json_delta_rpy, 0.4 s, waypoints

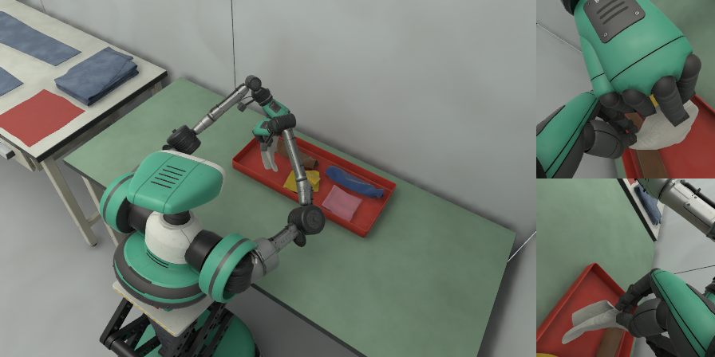R 597 22 198, 31 -3 -95, 2 100 -2, 0, tips 14 37 124, 23 52 126, 7 53 125, -10 43 56, -22 42 51. L 680 20 196, 16 -4 -99, 2 100 -3, 0, tips 17 -38 124, 25 -47 125, 6 -43 123, -10 -43 56, -22 -42 51. Base. Camera -328 -590 1274, 55 36 -76, 57 -82 3

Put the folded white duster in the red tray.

{"right": {"position": {"x": 14.6, "y": -59.7, "z": -46.7}, "rotation": {"roll": -3.4, "pitch": -3.8, "yaw": 1.3}, "thumb": {"thumb_x": 7.1, "thumb_y": 38.5, "thumb_z": -21.6}, "index": {"index_x": -3.9, "index_y": -19.4, "index_z": -9.9}, "middle": {"middle_x": -2.3, "middle_y": -18.9, "middle_z": -11.1}, "ring": {"ring_x": -0.2, "ring_y": 0.3, "ring_z": -0.3}, "little": {"little_x": 0.7, "little_y": -0.9, "little_z": 0.9}}, "left": {"position": {"x": 14.5, "y": -59.2, "z": -46.7}, "rotation": {"roll": -3.8, "pitch": -2.5, "yaw": 1.3}, "thumb": {"thumb_x": 3.0, "thumb_y": -38.2, "thumb_z": -20.9}, "index": {"index_x": -8.2, "index_y": 18.7, "index_z": -9.9}, "middle": {"middle_x": -1.7, "middle_y": 13.9, "middle_z": -10.2}, "ring": {"ring_x": -0.1, "ring_y": -0.3, "ring_z": -0.2}, "little": {"little_x": 0.4, "little_y": 0.2, "little_z": 0.4}}, "base": {"forward": 0.0, "left": -0.1, "turn_left": 0.0}}
